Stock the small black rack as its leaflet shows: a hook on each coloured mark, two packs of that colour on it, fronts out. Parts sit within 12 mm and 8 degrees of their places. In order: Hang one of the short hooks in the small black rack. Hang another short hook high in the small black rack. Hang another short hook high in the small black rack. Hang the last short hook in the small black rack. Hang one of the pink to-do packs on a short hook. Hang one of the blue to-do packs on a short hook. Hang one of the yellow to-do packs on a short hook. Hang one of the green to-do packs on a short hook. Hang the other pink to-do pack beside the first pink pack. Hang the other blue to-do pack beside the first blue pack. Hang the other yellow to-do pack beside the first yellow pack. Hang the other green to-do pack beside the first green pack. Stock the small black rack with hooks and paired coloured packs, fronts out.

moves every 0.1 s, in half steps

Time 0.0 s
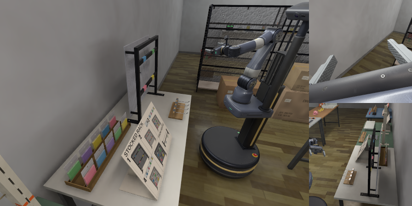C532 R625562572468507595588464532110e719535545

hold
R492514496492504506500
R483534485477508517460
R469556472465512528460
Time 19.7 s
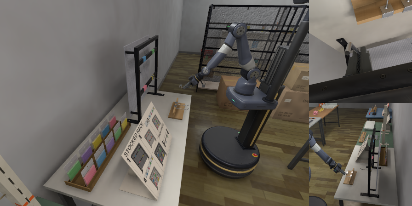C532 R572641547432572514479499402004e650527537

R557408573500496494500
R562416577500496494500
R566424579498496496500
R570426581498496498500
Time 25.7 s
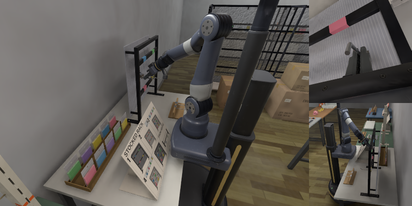C532 R490599491435570530456498410004e566512414

hold
E490501
E466503
E436506
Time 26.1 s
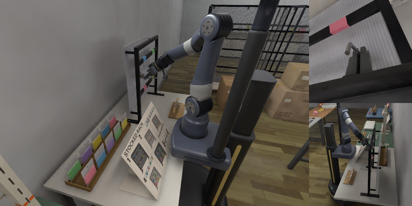C532 R490599491435570530456498410004e566512414

E416508
E416508
E438506
hold
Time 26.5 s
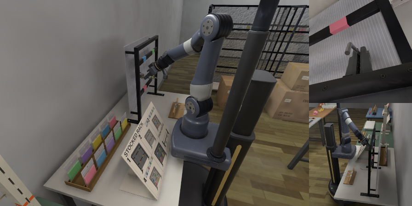C532 R490599491435570530456498410004e566512414

hold
hold
hold
hold
hold
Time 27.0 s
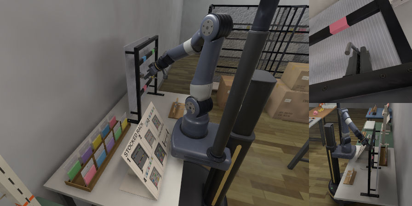C532 R490599491435570530456498410004e566512414

R521476509501496504500
R541452520502490509500
R560430527505486515500
R564418532506484519500
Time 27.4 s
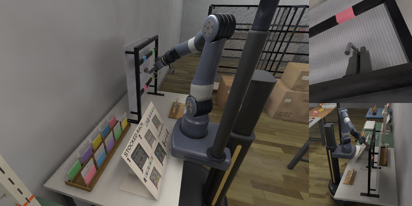C532 R500587495427564526464497407004e567512410

R547402533511484525500
R519394531514486528500
R491412523514490525500
R473438515511492519500
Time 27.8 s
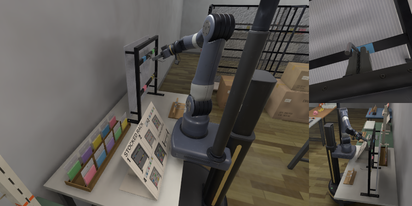C532 R503568501415547524473500404004e566512409

R478468508506496510500
hold
hold
hold
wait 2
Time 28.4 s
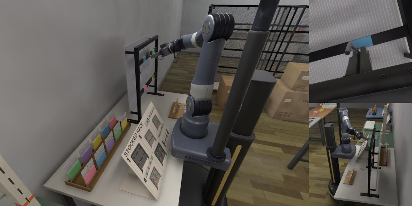C532 R501565502413544524474501403004e566512410

R499502498
hold
hold
hold
R488508505
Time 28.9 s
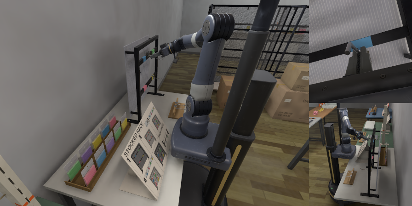C532 R501565501413544524474501403004e566512410

R477518510501498502500
R472516511
R475506508500500500500
R484498503497500487500
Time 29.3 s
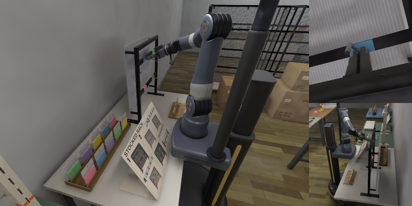C532 R495568503414545523475501403004e565512414

R494496500493500474500
R496494501492500470500
R496494501491500468500
R496492501491500468500
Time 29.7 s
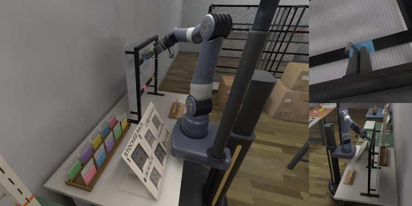C532 R495567503427566520475501403004e566512414

R497494503492500472500
R498506501497500484500
R500520500
R500528500
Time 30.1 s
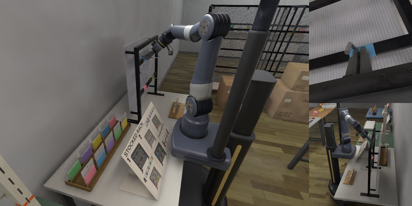C532 R495569503435573518475502403004e565512416

R501526502498500501500
R500518500500500503500
R502506499502500506500
R502500499
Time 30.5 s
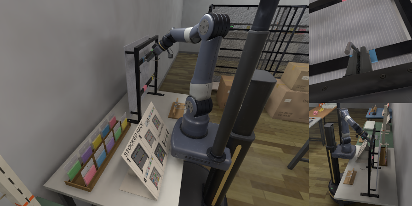C532 R495572503432571519475501403004e565512416

hold
hold
hold
R501500502500500500524
hold
